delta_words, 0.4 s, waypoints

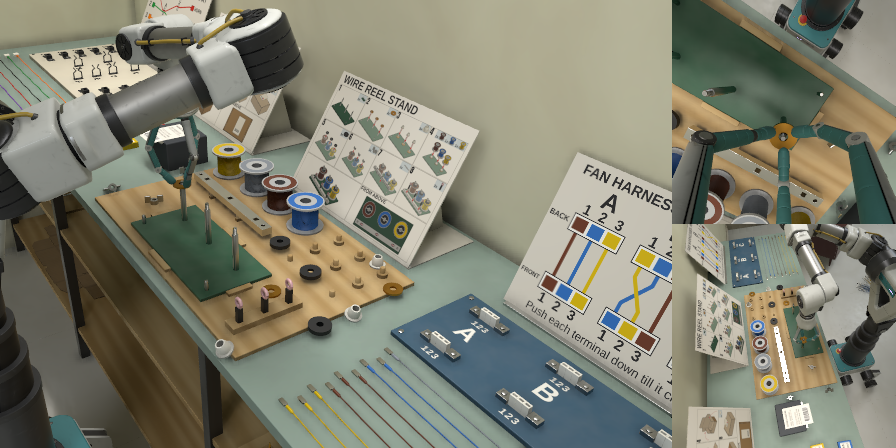R -286 634 1247, 0 100 0, -62 0 79, 24, tips 0 -19 198, 16 8 199, -16 9 199. Base. Camera 747, 2 50 86, 100 -5 0

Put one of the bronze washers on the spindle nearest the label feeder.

R down 55 tipaway 0 close 15t500510497i485492495m515492495
